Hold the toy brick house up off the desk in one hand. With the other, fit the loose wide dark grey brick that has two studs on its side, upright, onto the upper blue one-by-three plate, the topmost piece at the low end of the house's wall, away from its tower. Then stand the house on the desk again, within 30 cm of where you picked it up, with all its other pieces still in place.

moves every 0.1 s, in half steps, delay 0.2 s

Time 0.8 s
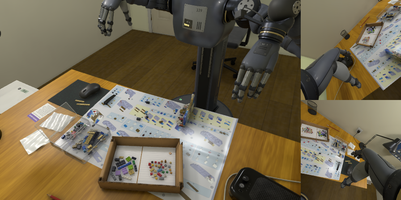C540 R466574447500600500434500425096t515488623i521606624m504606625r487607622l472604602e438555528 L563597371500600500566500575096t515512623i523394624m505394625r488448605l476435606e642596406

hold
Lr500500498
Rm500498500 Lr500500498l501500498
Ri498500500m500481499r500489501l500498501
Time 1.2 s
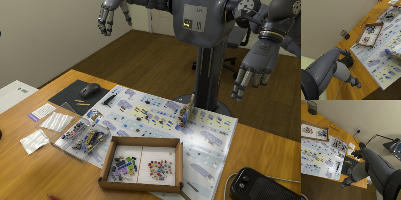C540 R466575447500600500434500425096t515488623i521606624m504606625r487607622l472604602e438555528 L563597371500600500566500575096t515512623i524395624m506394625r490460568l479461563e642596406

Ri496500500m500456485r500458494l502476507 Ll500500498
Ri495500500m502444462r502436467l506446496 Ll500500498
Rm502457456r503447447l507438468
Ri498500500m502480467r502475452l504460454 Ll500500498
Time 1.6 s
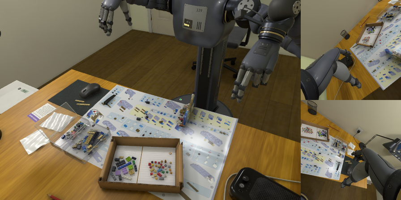C540 R466575447500600500434500425076t515488623i517605624m505554601r488552605l476565606e438555528 L563597371500600500566500575096t515512623i524395624m506394625r490460566l479461561e642596406

Rm501495486
Rm500498493l501500485
Rt500501500i499499500m500500495r500500498l501500494 Lt500499500i500501500m500501500
R504518486500492500500t500509501i499491501l501500496 L497502503497510500500t500491501i500512501m500509500
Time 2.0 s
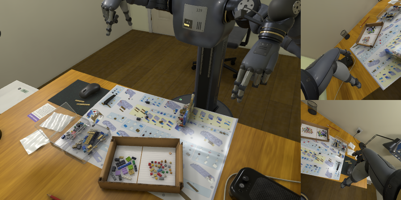C540 R466575447500600500434500425071t515488623i516605624m506543577r490540567l478539563e438555528 L563597371500600500566500575096t515512623i524395624m506394625r490460566l478461559e642596406

R506544465499480501500t500512501i500489501 L491504505494524500500t500488501i500515501m500512500
R509566447497476500500t500514500i500485497 L482510510493534498500t500485501i500514500m500512500
R512578438497480500500t500512494i500487490 L472516514493538498500t500488500i500512500m500512500
R511584437499484501500t500513487i501485483 L463524519493538498500t500488500i500512500m500512500
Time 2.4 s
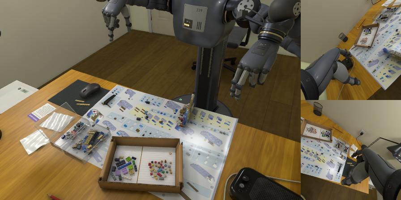C540 R467583441500600499442499418053t515499624i515593625m506543574r490540567l479539560e437560525 L562598372500600497577502564078t515500624i524409625m506405625r490460566l478461559e642597407

R512584438497486503500t500512484i501489486 L457528524492538500500t500486500i500513500m500512500
R512584438496486501500t501510487i502490492 L452534530492538500500t500487500i500512500m500512500
R512586438497486500500t501513493i501490498 L446536532492538500500t500489500i500510500m500512500
R509586441497488500500i500495500 L443542535493538498500t500491500i500505500m500511500
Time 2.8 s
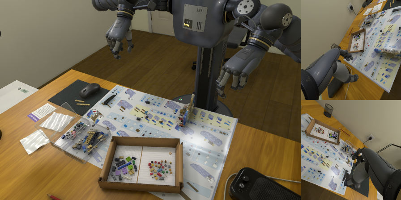C540 R469601427499600498452498412029t516515609i516576608m506543574r490540567l479539560e439569517 L553604376500600490592504540048t515485624i524424625m506419625r490460566l478461559e638602406

R510586443497488500500t500505500i500495500 L443544535493538498500t500498500i500503500m500505500
R510588443497488500500i500498500 L443546535492536500500t500497500m500504500
R510588445499488501500t500499500 L446548535492536500500i500502500
R510590448499488501500t501501500 L448552535492538500500t500491498i499505499m500505498r500499498l501499499
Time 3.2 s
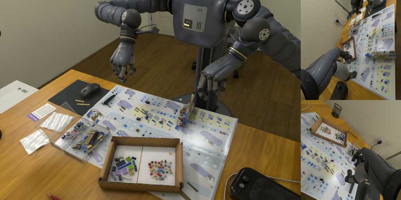C540 R472620414499600497461497408017t516524607i517569608m506543574r490540567l479539560e442579509 L540613383498599485599504513034t515478624i524430625m506429625r490460566l478461559e631609405

R509592450496488501500t500500499i500498499r500500499 L453552534492538500500t500497500i500502500m500502500r500499500l501500500
R507594454496488501500t501503499i501496499m500500498r500501498l500500498 L461552532492538500500t500501500i500499500m501499500
R507594459497486500500t500502500i500501500m500500501r500501500l501500500 L468552531493538498500t500503501r500500501
R506584471497486500500i500501500m500500501l500500501 L479550527493536498500
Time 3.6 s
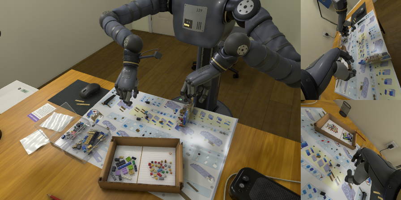C540 R474642402499600496471496404015t517525606i518566607m506543573r490540565l479539559e447589502 L529626391493598479598503480028t515475624i524432625m506431625r490459566l479461559e624615405

R502570482497488500500r500500501l500500501 L487548522492536500500t500501500
R499546493499492501500 L495534515494528500500
R500520500 L498516507
R500502500
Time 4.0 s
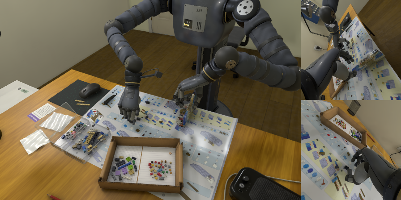C540 R475655399499600495478495402014t517526607i517568607m506543574r490541566l478539560e450597500 L526634395490597477591500460030t515476624i524430625m507430625r490460566l479461559e623619407

L500498500500500500500
hold
hold
L501500501
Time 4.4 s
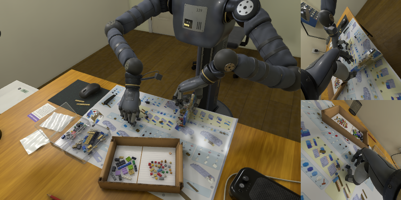C540 R475655399499600495479495402014t517526607i517568607m506543574r490540566l478539560e450597500 L526635395489597477591500458031t515476624i524430625m507430625r490460566l479461559e623619407

R501500501
R505500503500498500500 L500500500
R509502508500496500500
R509502508500496500500
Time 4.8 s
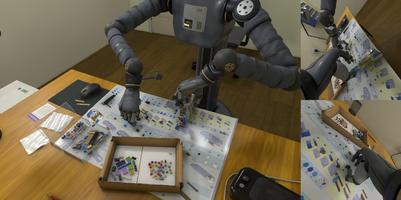C540 R475655399499600495479495402014t517526607i517568607m506543574r490540566l478539560e450597500 L526635395489597477591500459031t515476624i524430625m507430625r490460566l479461559e623619407

R507504505500496500500
R504502502
hold
hold
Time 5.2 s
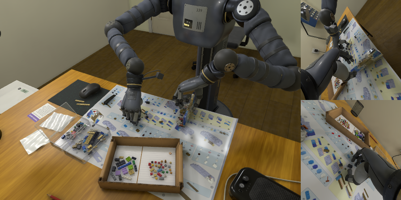C540 R477656400499600495482495402014t517526607i517568607m506543574r490540566l478539560e450597500 L526635395489597477591500459031t515476624i524430625m507430625r490460566l479461559e623619407

Rt501501500
Rt500505500i500496501
hold
Rt500504500i500495500
Ri501494500
Ri501494500
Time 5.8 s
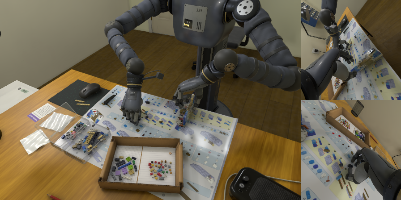C540 R477656400499600495482495402007t517531607i518564608m506543574r490540566l478539560e450597500 L526635395489597477591500459031t515476624i524430625m507430625r490460566l479461559e623619407

Rt501501500i501495500
Rt500502500i500494500
Rt500503500i500494500
Rt500504500i501494500
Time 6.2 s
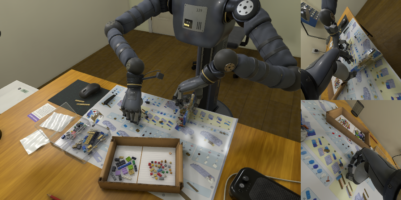C540 R477656400499600495482495402002t518533607i518557609m506543574r490540566l478539560e450597500 L526635395489597477591500459031t515476624i524430625m507430625r490460566l479461559e623619407

Rt500500499i500499499
Rt500502498i501497497m500500499r500500499l501500499
Rt501504497i501495496m500500497r500500497l501500497
Rt501506497i501494496
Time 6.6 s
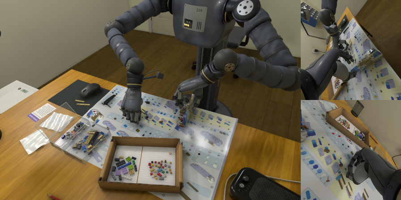C540 R477656400499600495482495402001t517533606i519556608m506543574r490540566l478539560e450597500 L526635395489597477591500459031t515476624i524430625m507430625r490460566l479461559e623619407

Rm500500497r500500497
Rt500506497i501492496m500500497r500500497l501500497
Rm500500497
Rm500500497r500500497
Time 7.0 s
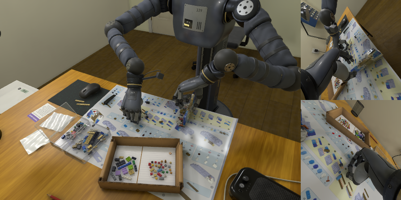C540 R477656400499600495482495402001t518534606i519556608m506543570r490540563l479539556e450597500 L526635395489597477591500459031t515476624i524430625m507430625r490460566l479461559e623619407

Rm500500497r500500497l500500498
hold
Rm500500497r500501497l500501498
R499496501500502500500
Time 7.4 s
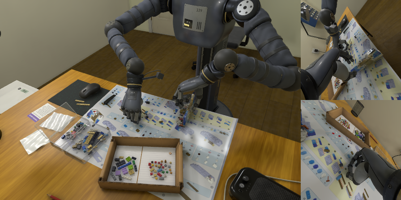C540 R477656400499600495482495402001t518534607i518556609m506543567r490540559l479539554e450597500 L526635395489597477591500459031t515476624i524430625m507430625r490460566l479461559e623619407

R499488501500506500500
R497482503499516499500m500501498r500501499l500501499
R496482504499528499500
R491484505500534500500
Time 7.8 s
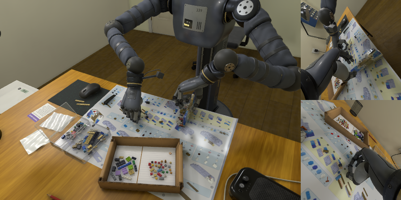C540 R476654400499600494476494403001t518534607i518556609m506544564r490541557l479540552e450597500 L526635395489597477591500459031t515476624i524430625m507430625r490460566l479461559e623619407

R490486506501536501500m500501499r499501499l500501499
R490488509501536501500
R488488511500536500500
R485490510500536500500
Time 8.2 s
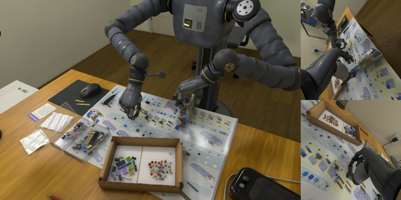C540 R474650402497600495452494413001t518534607i518556609m506545563r490542556l478542551e451596499 L526635395489597477591500459031t515476624i524430625m507430625r490460566l479461559e623619407

R482492510500536500500
R482494510501536501500
R482494510501536501500
R481494512500536500500e510508491
